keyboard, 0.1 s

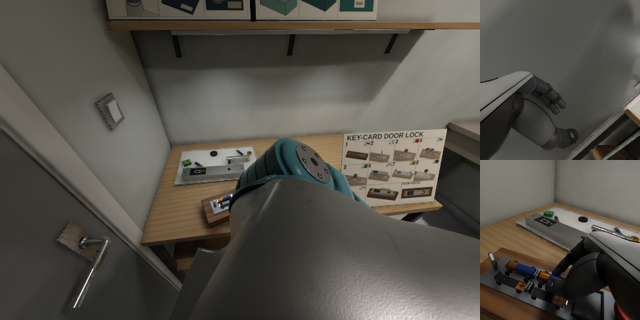R -3 518 406, -54 80 -25, -41 0 91, 3, tips 17 34 125, 16 59 126, 7 45 66. L -121 606 -329, -10 18 98, 99 1 10, 38, tips 15 -20 124, 21 -74 125, 4 -74 125. Base. Head -76 40. Camera 1396, 0 65 76, 100 0 0

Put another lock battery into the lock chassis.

R> x3 thumb 0 -2 1 index 0 2 1
